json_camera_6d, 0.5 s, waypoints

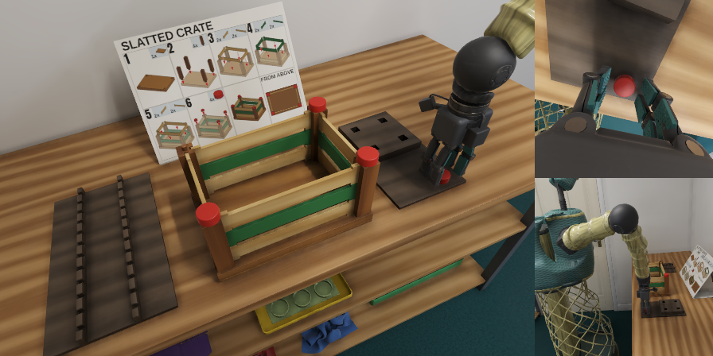R 369 -22 710, 9 70 71, 92 -32 21, 52. Base. Camera 1361, -9 -70 -71
{"arm": {"position": [0.369, -0.022, 0.710], "rotation": [-0.374, -0.636, 0.675, 0.924, -0.323, 0.208], "gripper": 0.052}, "base": [0.000, 0.000, 0.000]}

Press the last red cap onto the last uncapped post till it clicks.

{"arm": {"position": [0.370, -0.013, 0.719], "rotation": [-0.374, -0.638, 0.673, 0.924, -0.322, 0.208], "gripper": 0.052}, "base": [0.000, 0.000, 0.000]}
